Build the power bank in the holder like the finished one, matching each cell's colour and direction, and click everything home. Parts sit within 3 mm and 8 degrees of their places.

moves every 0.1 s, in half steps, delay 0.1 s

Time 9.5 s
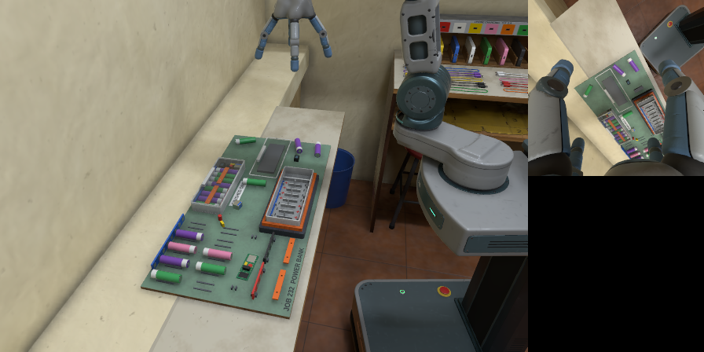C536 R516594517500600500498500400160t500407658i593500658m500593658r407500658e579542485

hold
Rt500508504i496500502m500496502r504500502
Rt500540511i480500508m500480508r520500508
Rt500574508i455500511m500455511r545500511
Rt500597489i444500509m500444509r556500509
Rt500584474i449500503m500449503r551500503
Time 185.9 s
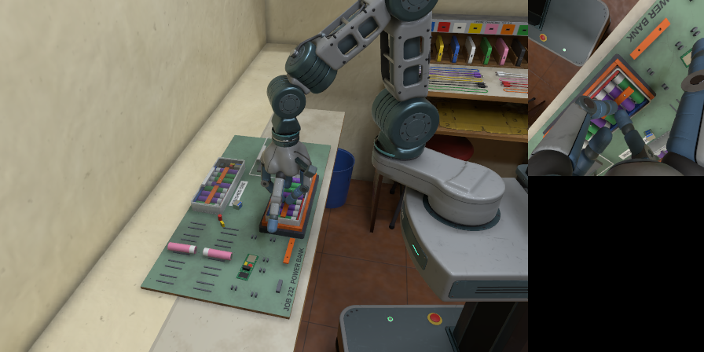C536 R506653436499600500404499527010t500485657i626500636m500514657r480500625e561541445

Rm500504500
hold
hold
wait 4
R500486487
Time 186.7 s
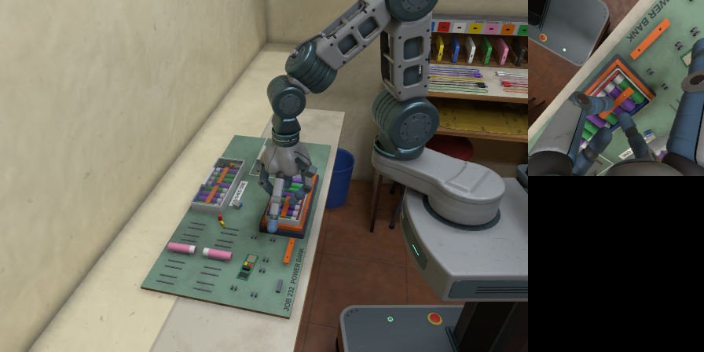C536 R506654436499600500404499526016t500482658i626500636m500518657r480500625e561541445

R503474468
R502482435502500499500
R502500406
R501518394
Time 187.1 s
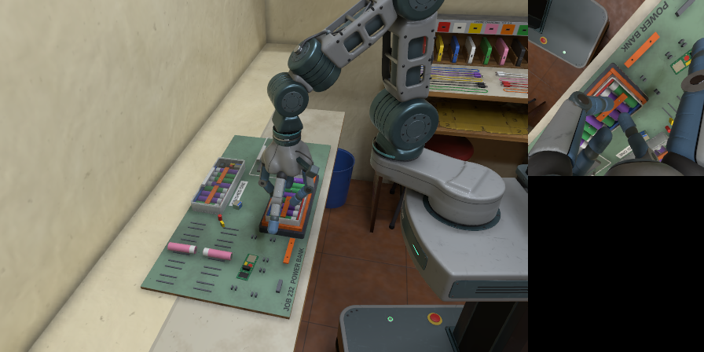C536 R507650426499600500404499527016t500482658i626500636m500518657r480500625e561541440

R501530400
R503540426
R501542455
R500526482
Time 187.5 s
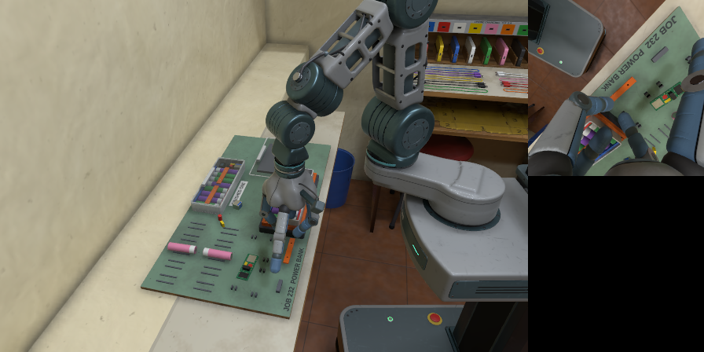C536 R507657408500600501404500527016t500482658i626500636m500518657r480500625e552542431

R500508496
hold
hold
hold
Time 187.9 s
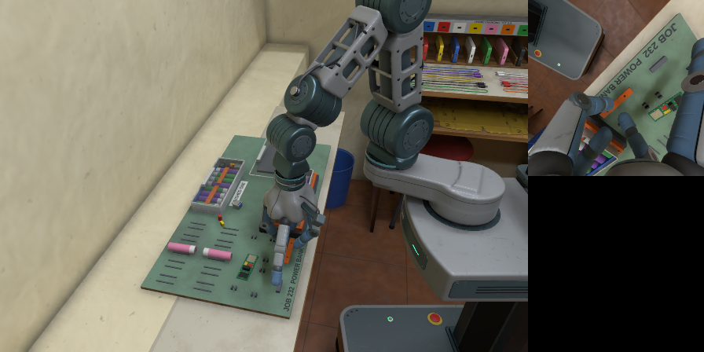C536 R507659406500600500404500527016t500482658i626500636m500518657r480500625e552542430

hold
R500516500
R500530500
R500530500
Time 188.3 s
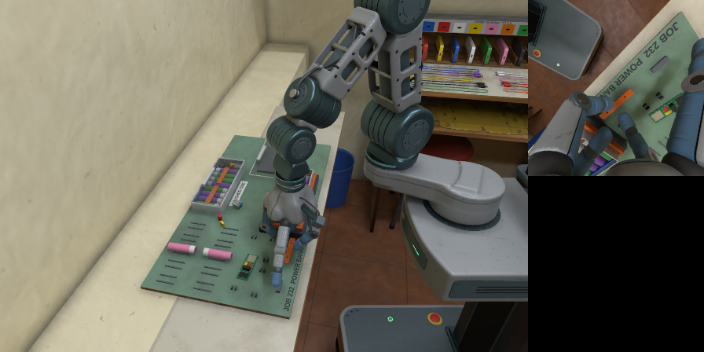C536 R507662406500600500404500527016t500482658i626500636m500518657r480500625e549543429

R501520502
R501510502
hold
hold
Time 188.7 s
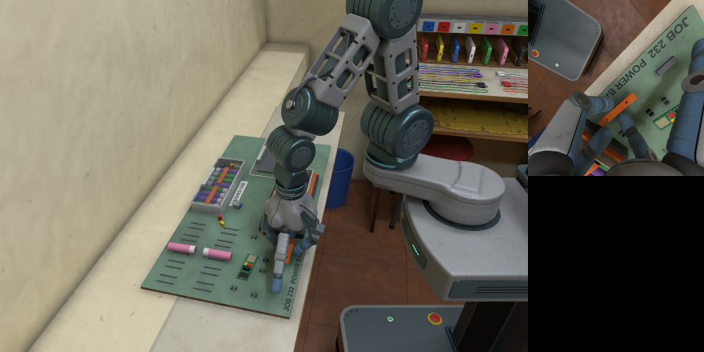C536 R507665407500600500404500527016t500482658i626500636m500518657r480500625e547544427

hold
Rt500504500m500496500
hold
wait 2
Rm500498500
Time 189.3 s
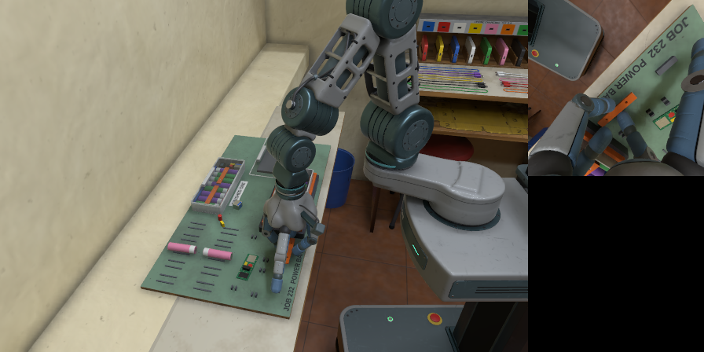C536 R507665407500600500404500527010t500486658i626500636m500515658r480500625e547543428

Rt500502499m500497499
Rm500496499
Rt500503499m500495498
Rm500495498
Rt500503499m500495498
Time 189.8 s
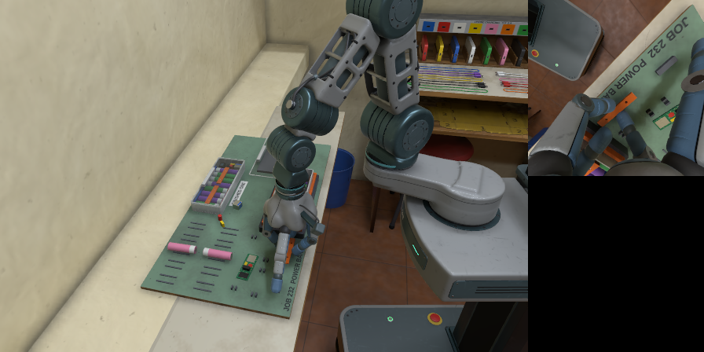C536 R507665407500600500404500527009t500486658i626500636m500514658r480500625e547543428

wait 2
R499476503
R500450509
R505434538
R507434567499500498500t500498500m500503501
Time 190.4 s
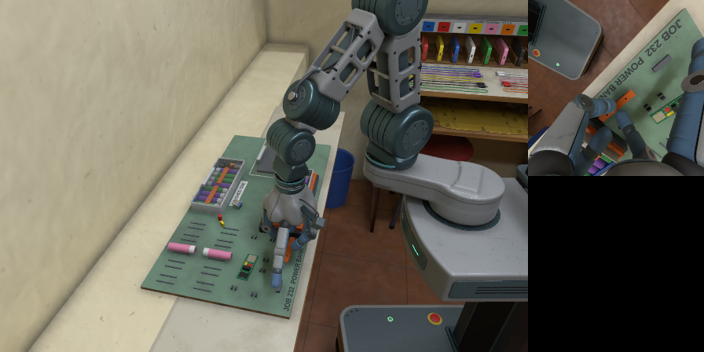C536 R507658408499600500404499526003t500488657i626500636m500510657r480500625e555541433

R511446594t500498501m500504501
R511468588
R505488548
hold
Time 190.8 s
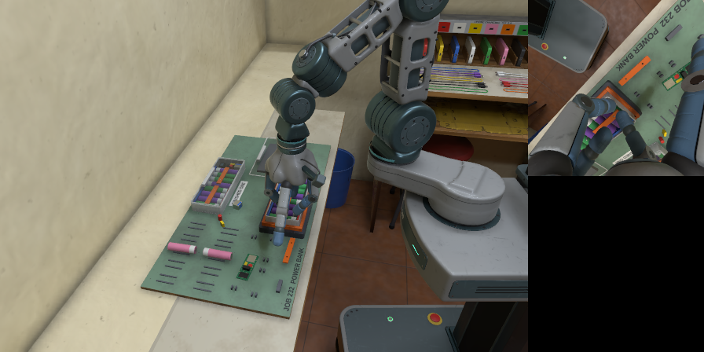C536 R509649426500600499404500526008t500486658i626500636m500513657r480500625e565540442

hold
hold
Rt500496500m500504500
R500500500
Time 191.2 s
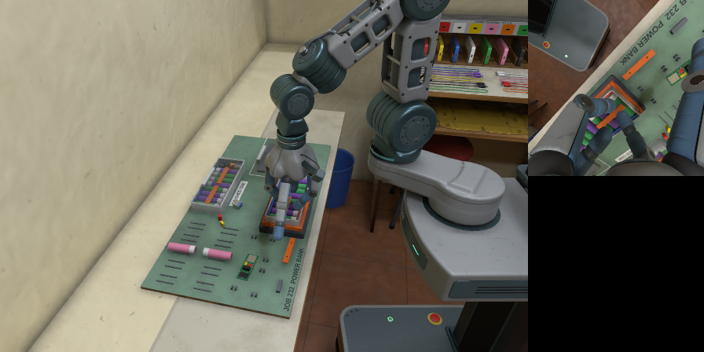C536 R509649426500600500404500526008t500486658i626500636m500514657r480500625e565540442

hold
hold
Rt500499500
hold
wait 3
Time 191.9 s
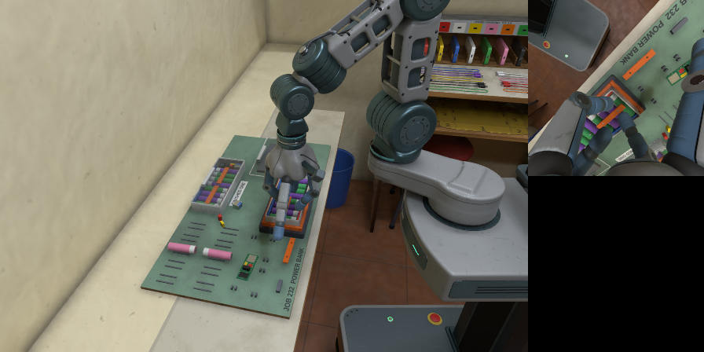C536 R509649426500600500404500526017t500482658i626500636m500518657r480500625e565540442

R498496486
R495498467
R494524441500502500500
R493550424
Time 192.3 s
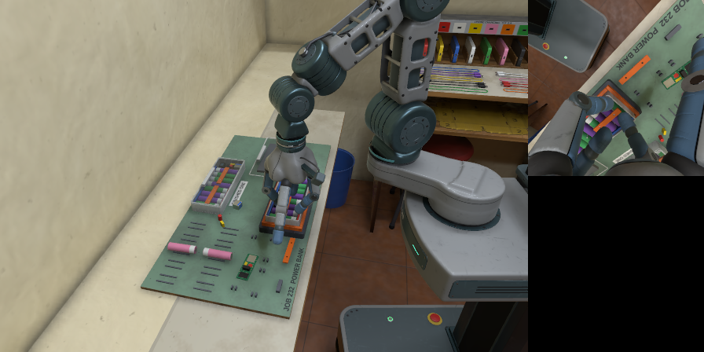C536 R508650419500600500404500527017t500482658i626500636m500518657r480500625e561541439

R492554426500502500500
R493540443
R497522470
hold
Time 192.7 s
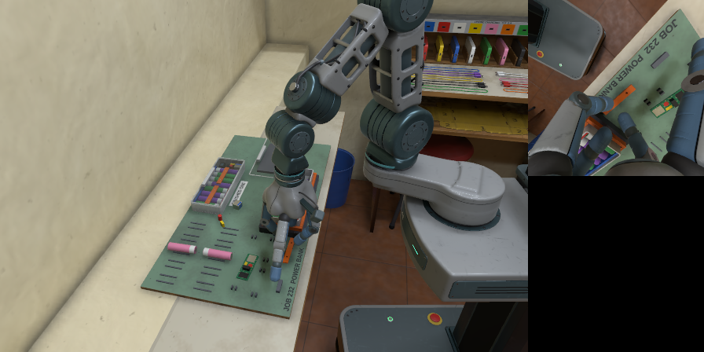C536 R507659407501600500404500528017t500482658i626500636m500518657r480500625e551542430

hold
hold
hold
R498514501
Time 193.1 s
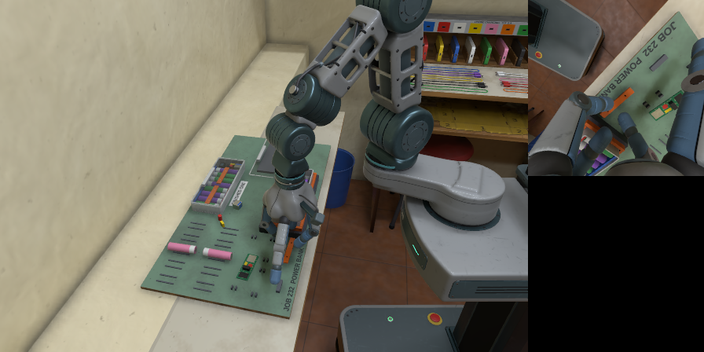C536 R507659407500600500404500528017t500482658i626500636m500518657r480500625e552542430

R498528501500502500500
R500530500e478510495
R500522500e486508502
R501510502
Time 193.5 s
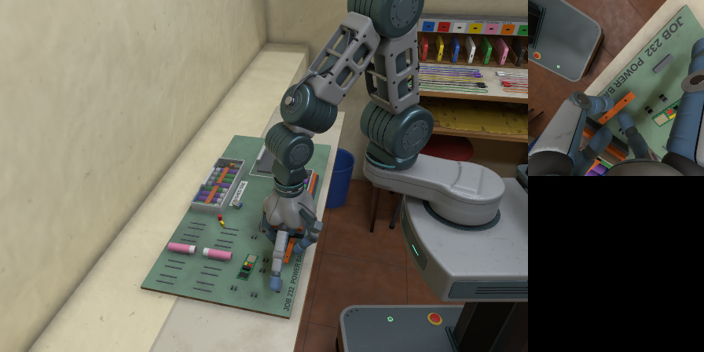C536 R507665407500600500404500529017t500482658i626500636m500518657r480500625e547544428

hold
hold
hold
Rt500504500m500496500
hold
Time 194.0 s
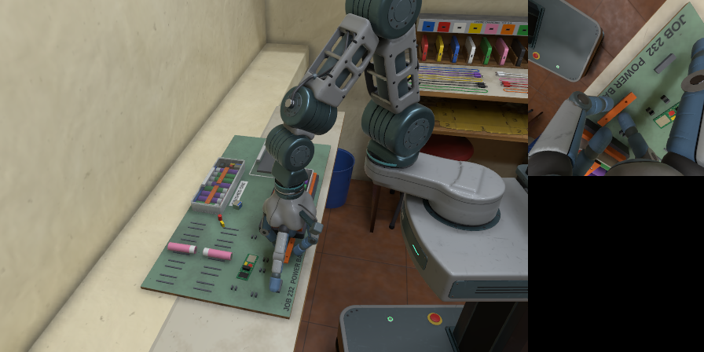C536 R507665407500600500404500529017t500482658i626500636m500518657r480500625e547544429

hold
hold
Rt500502499
Rm500498500
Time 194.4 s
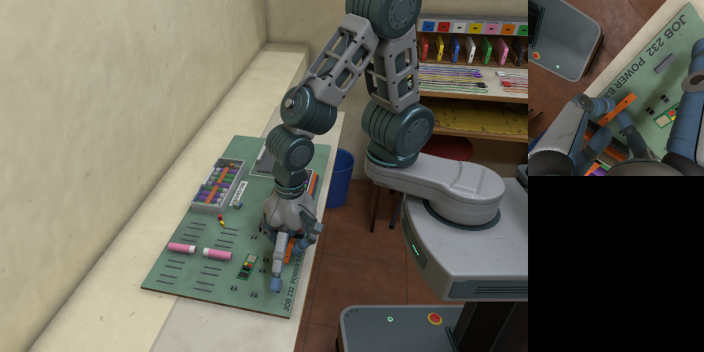C536 R507665407500600500404500529010t500485658i626500636m500515658r480500625e547544429

Rt500503499m500497499
Rt500503499m500496499
Rm500495498
hold
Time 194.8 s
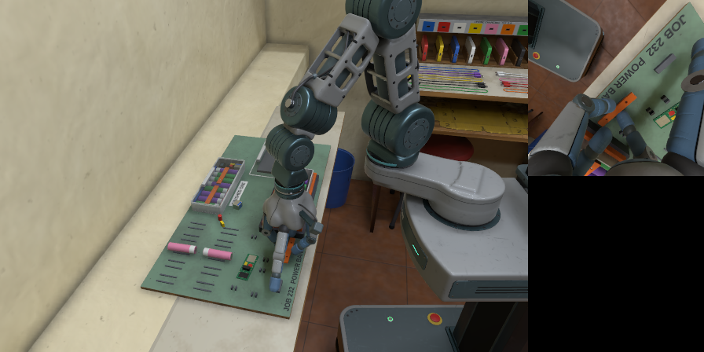C536 R507665407500600500404500529009t500487658i626500636m500514658r480500625e547544429

Rm500495497
hold
R500496500
R501476502
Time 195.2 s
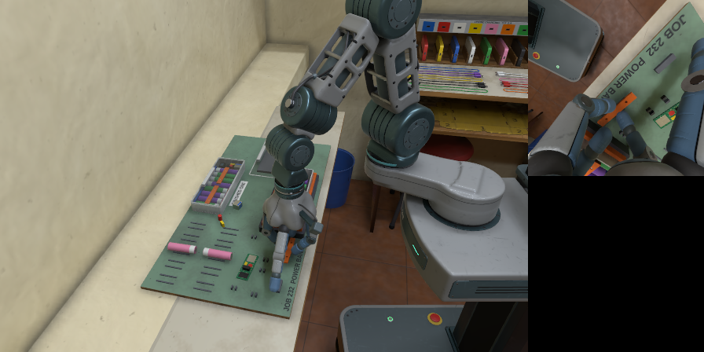C536 R507665407500600500404500529008t500486658i626500636m500514657r480500625e547544429

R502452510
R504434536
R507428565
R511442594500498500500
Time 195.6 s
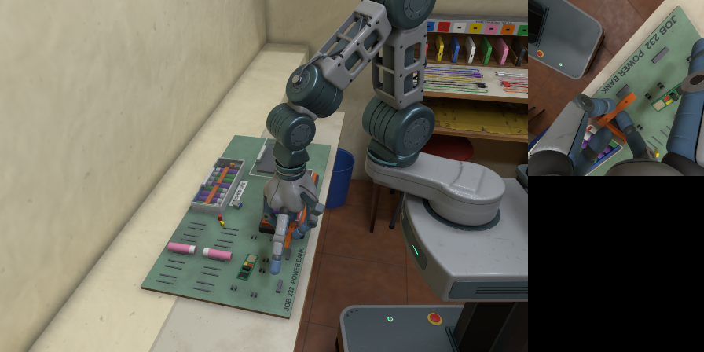C536 R508652414500600500404500529008t500486658i626500636m500514657r480500625e559541437

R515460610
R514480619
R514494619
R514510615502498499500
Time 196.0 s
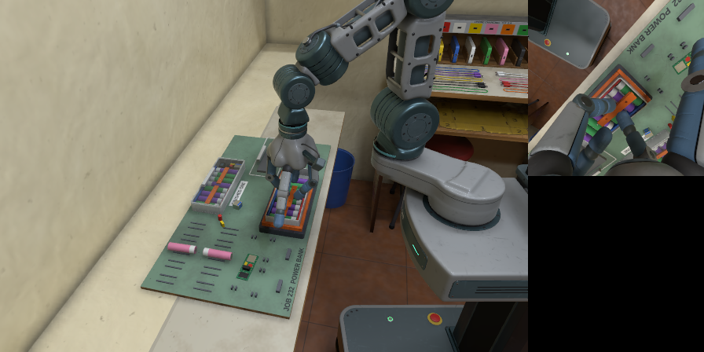C536 R511647439500600499404500528008t500486658i626500636m500514657r480500625e570540447

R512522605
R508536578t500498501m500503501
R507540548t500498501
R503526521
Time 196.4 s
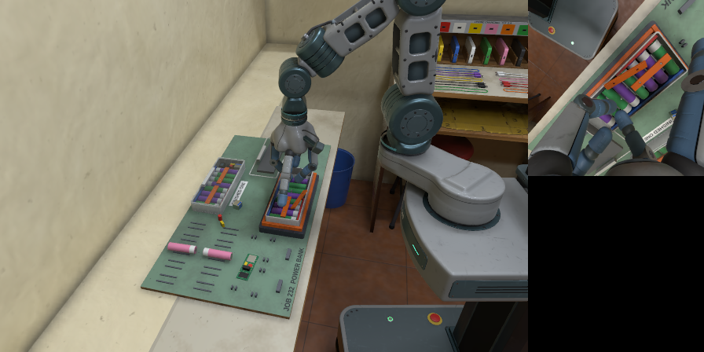C536 R513653456500600500404500527006t500487658i626500636m500512656r480500625e567541452

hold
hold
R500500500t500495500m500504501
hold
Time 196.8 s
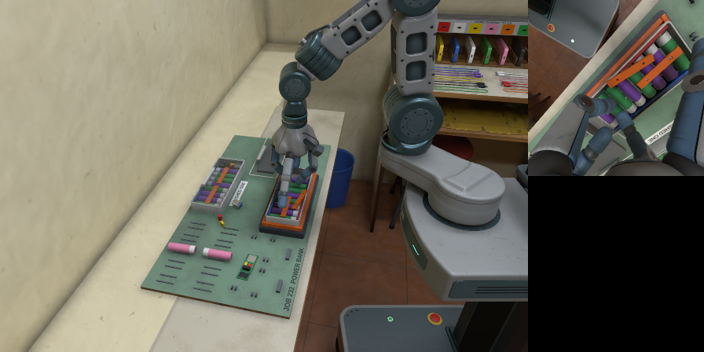C536 R513654457500600500404500527010t500486658i626500636m500514657r480500625e566541452

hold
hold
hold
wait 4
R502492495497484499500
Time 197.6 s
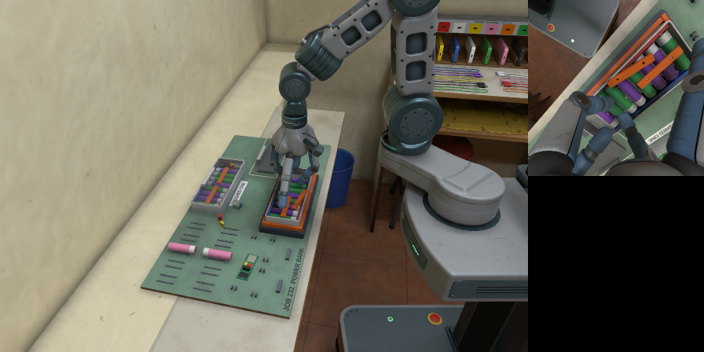C536 R513654457500600500404500527017t500482658i626500636m500517658r480500625e566541452

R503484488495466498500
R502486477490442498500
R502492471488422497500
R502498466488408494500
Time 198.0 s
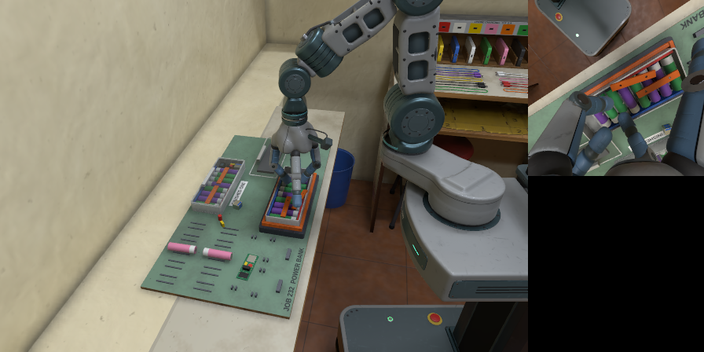C536 R513652452503600494401502487017t500482658i626500636m500517658r480500625e567541453

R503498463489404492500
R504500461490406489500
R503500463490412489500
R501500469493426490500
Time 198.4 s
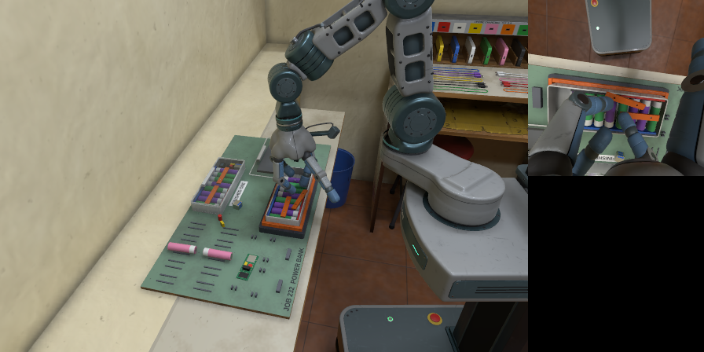C536 R514652444515599493433505426017t500482658i626500636m500518658r480500625e561542451

R500500478496446491500
R501500488500472496500
hold
R502500499500498500500
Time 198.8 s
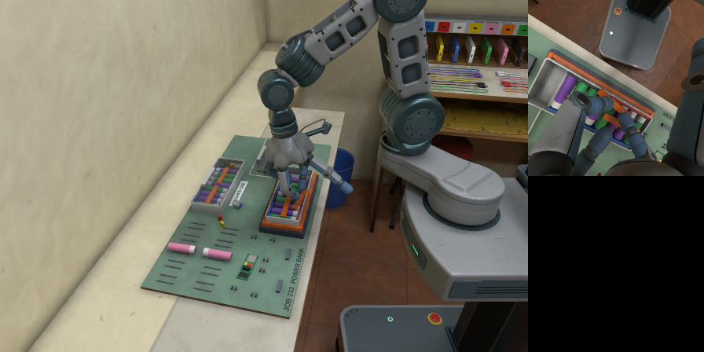C536 R515651441520598496454506411017t500482658i626500636m500518658r480500625e558543450

hold
hold
R498500501500502500500t500488500m500510499
Rt500481500
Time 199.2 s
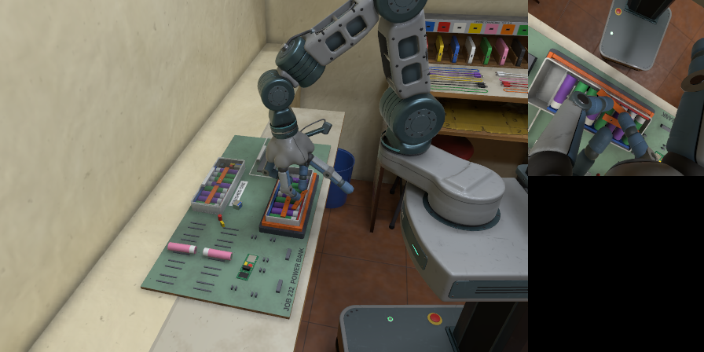C536 R515652441520598496454506411020t500480658i626500636m500519658r480500625e558543450

R500500500t500479500m500510499
Rt500485500m500512500
Rm500514500
Rm500514501
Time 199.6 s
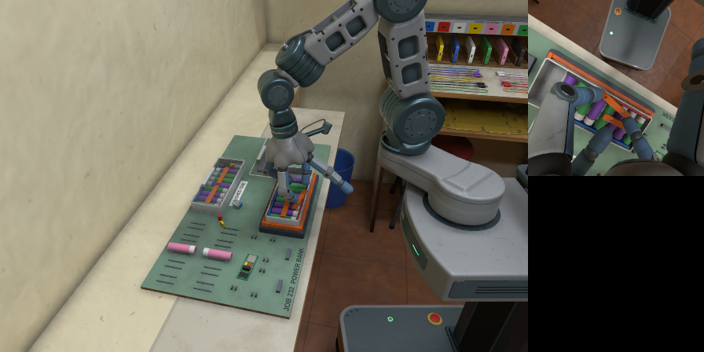C536 R515652441520598496454506411057t500458658i626500636m500533657r480500625e558543450

hold
Rm500505500
hold
hold
R501510502501500502500
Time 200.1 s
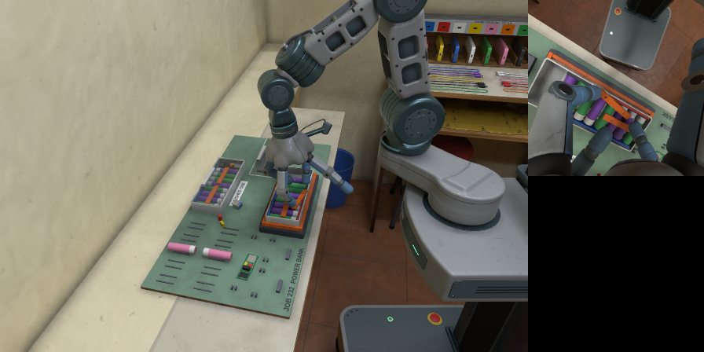C536 R515652441520598496454506411067t500457658i626500636m500543658r480500625e558543450

R503518501
R503518501501500502500
R502512499501500502500
R500506500
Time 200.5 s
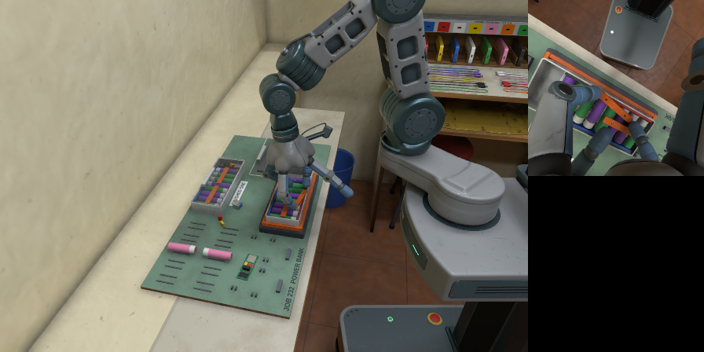C536 R515655442519598496454506412067t500457658i626500636m500543657r480500625e557543449

R500502500
hold
hold
Rt500502500m500498500
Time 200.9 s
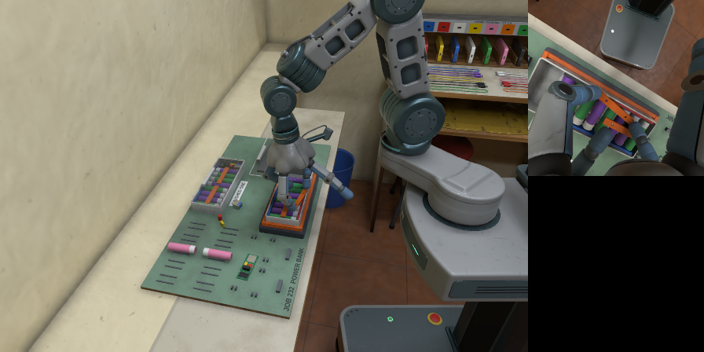C536 R515655442518598497454506412067t500457658i626500636m500543657r480500625e557544449

Rt500508500m500492500
hold
Rt500509499m500491500
Rt500509499m500490500
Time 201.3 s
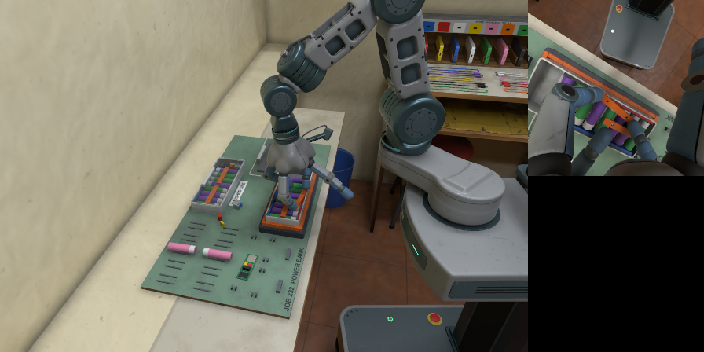C536 R515655442518598497454506412055t500464658i626500636m500538658r480500625e557543449

Rt500509498m500488499
Rm500486497
Rm500483495
Rt500508497m500483494
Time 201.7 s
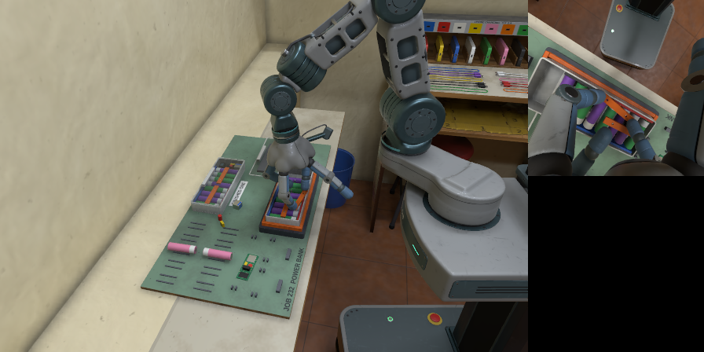C536 R515655442518598497454505412053t500465658i626500636m500538660r480500625e557543449

hold
hold
hold
hold
R500488509502496504500
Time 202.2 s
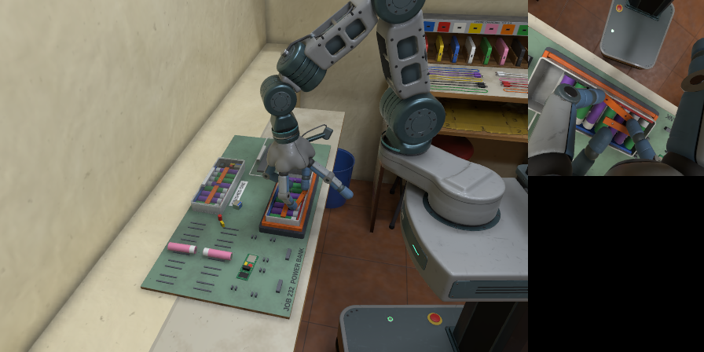C536 R515655442518598496454505412053t500464658i626500636m500537659r480500625e557543449

R499474521502490508500
R496476544502480519500
R495488564503472525500t500495501m500508501
R495502560504474522500m500512503
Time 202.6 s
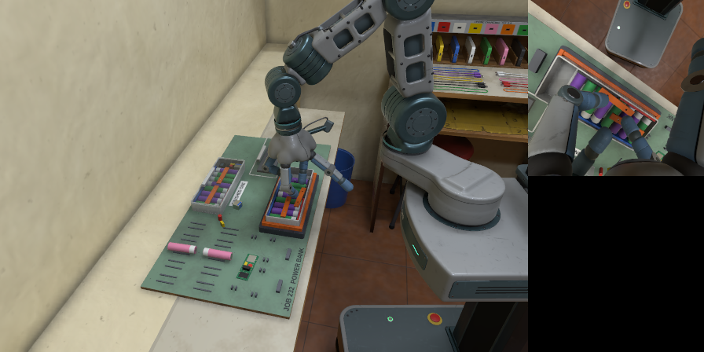C536 R514651448509600499463502407031t500473655i626500636m500522654r480500625e567542453

R496506533502486513500
hold
hold
R500500500500500500500t500504500m500497500
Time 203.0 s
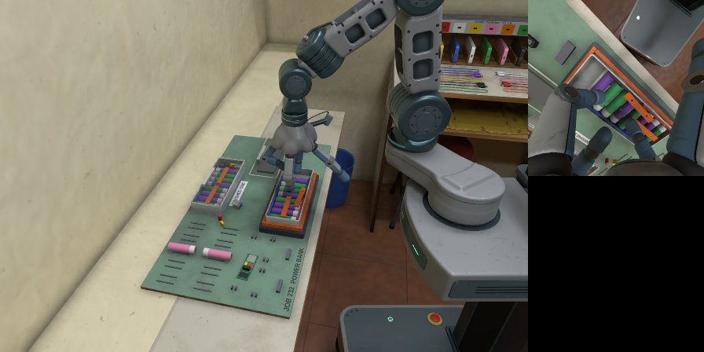C536 R513652455501600500472500404049t500466657i626500636m500534657r480500625e569542454

Rt500516501m500490502
hold
Rt500511500m500489500
Rm500490499
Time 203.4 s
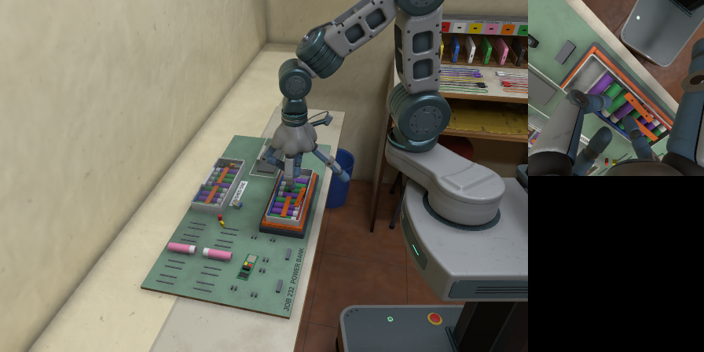C536 R513652455501600500472500404025t500481658i626500636m500525659r480500625e569542454

hold
Rm500496499
hold
hold
R504496471502504499500
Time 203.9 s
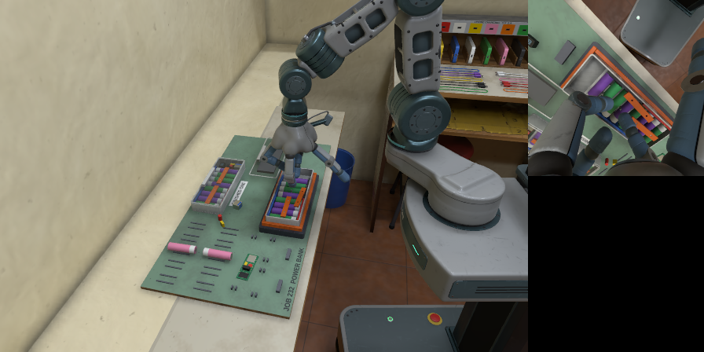C536 R513652455501600500472500404017t500482658i626500636m500518657r480500625e569542454

R507496446504506500500
R509506434504508500500
R508518443504508500500
R506514466
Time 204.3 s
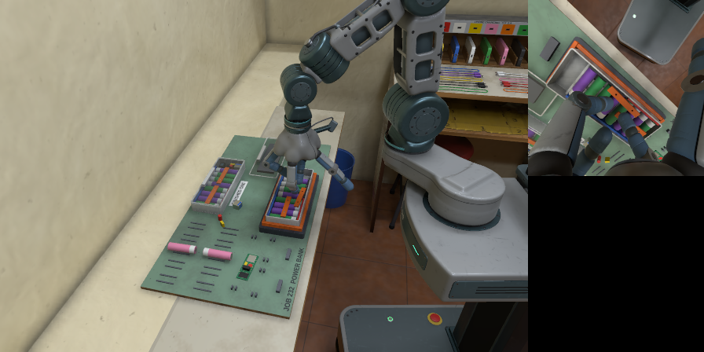C536 R515652444501600503467503406017t500482658i626500636m500518657r480500625e568541450

hold
R500500500
hold
hold
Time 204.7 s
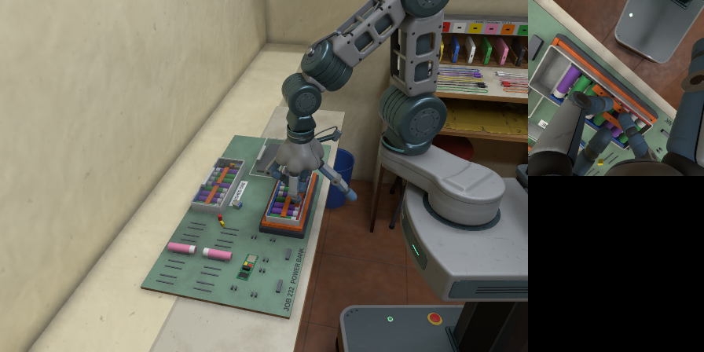C536 R515654441501600504466504406017t500482658i626500636m500518657r480500625e568541449

R500506500
R501510502
R500510500
R500504500
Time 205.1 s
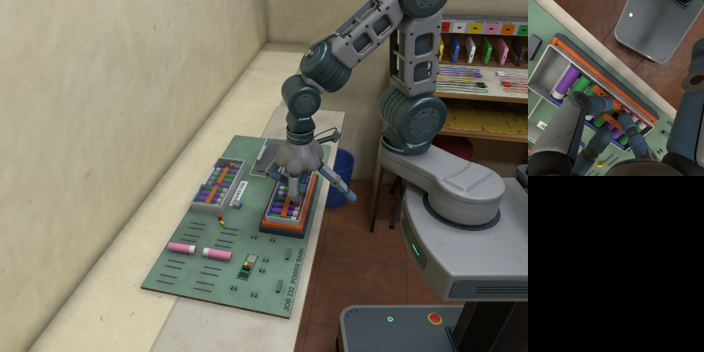C536 R515655441501600504466504406017t500482658i626500636m500518657r480500625e567541449

R501502506500498500500
R500502513500496500500t500501500m500502501
R499502521500494500500m500502502
R499502527500492500500m500502502
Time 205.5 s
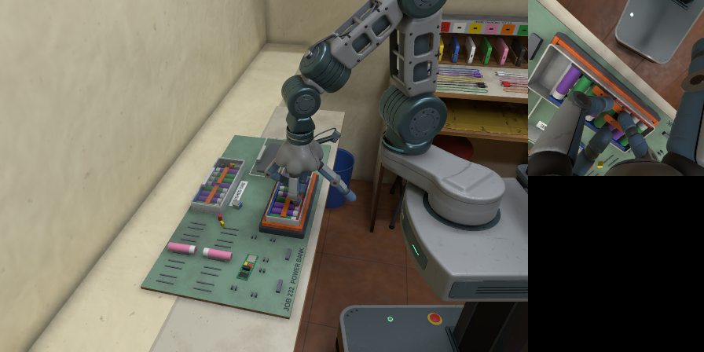C536 R515655443501600503468503405017t500482658i626500636m500518657r480500625e567541450

R501502530500490500500m500502502
R502504537502490499500
R503506539502488499500t500499500m500499500
R504506540502488499500m500496498
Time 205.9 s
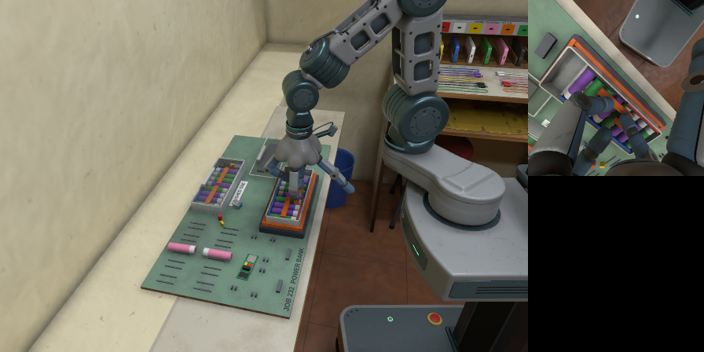C536 R515655449500600503476503403018t500483658i626500636m500520659r480500625e568541452

R505506539502490499500m500494497
R506506537502490499500m500492496
R506504532502492499500m500491496
R506502526502494499500
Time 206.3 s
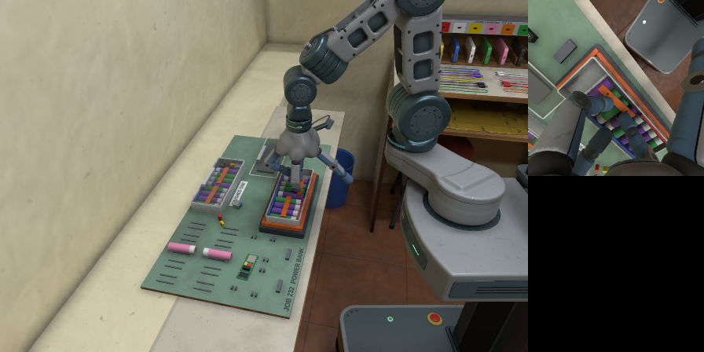C536 R515655456500600503484503401015t500482657i626500636m500516656r480500625e569542454

R503500516m500500501
R502500510m500505502
R500500504t500500501
Rm500504502
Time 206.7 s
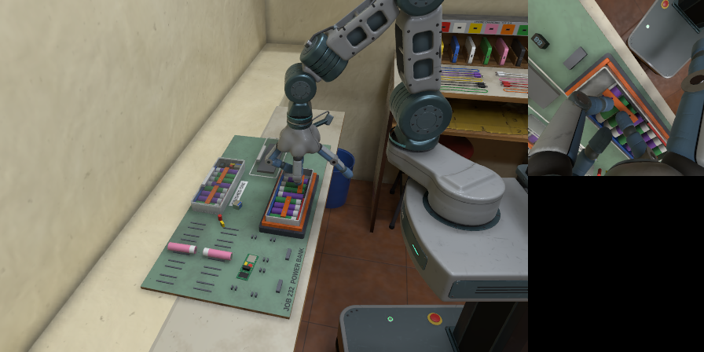C536 R516655460501600503485503401013t500482657i626500636m500514656r480500625e569542455

R500496500m500504502
R500494500t500499500m500505502
R500490500m500503501
R500490500m500501500
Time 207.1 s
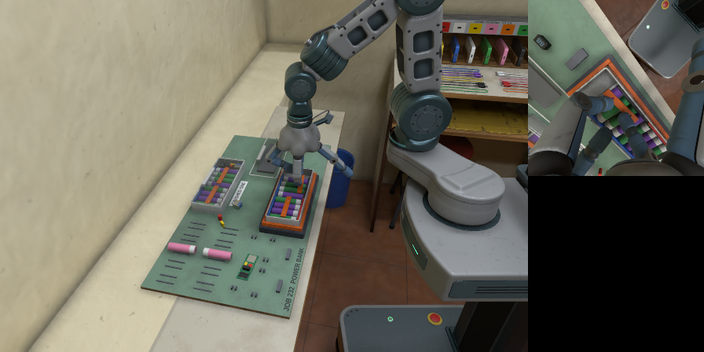C536 R516654460501600503485503401018t500482658i626500636m500519658r480500625e570542455

Rm500499499
R500498500
Rm500499500
hold
R501498497
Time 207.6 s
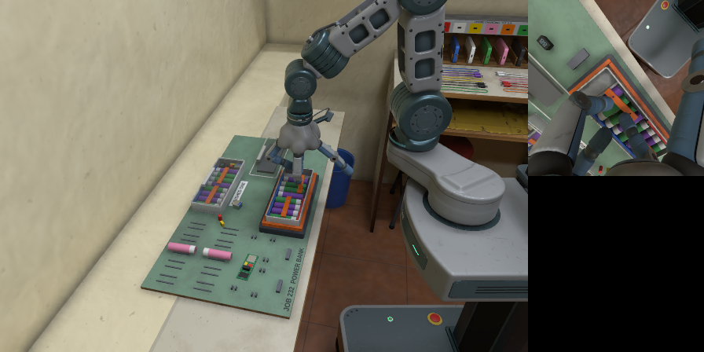C536 R516653460501600503485503401018t500482658i626500636m500518658r480500625e571541455

R505494491494504501500
R510490484488506503500
R508492489490506502500
hold
